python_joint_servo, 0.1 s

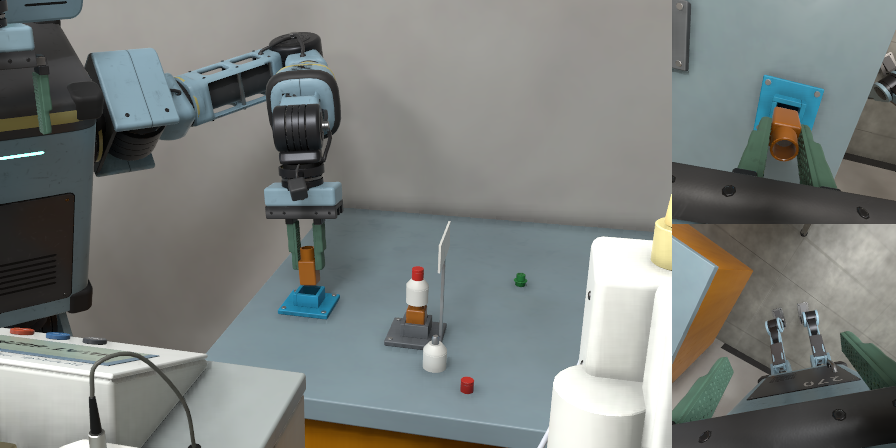R joints 138 8 -61 104 -58 113 -71, 299 0 336, 0 0 -100, 0 -100 0, 110. L joints 65 105 -43 136 92 -75 -11, 324 424 76, 12 0 -99, -73 -67 -8, 26. Torso joints 416. Base. Camera 1337 -179 561, -79 51 -34, 54 84 -1
right.servo_j([2.410, 0.132, -1.059, 1.811, -1.016, 1.974, -1.244])
right.gripper.move(0.110)
left.servo_j([1.131, 1.826, -0.743, 2.378, 1.609, -1.303, -0.188])
left.gripper.move(0.026)
torso.move(0.416)
base.move(0.000, 0.000, 0.000)

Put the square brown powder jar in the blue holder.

left.servo_j([1.127, 1.825, -0.749, 2.377, 1.602, -1.297, -0.186])
left.gripper.move(0.018)
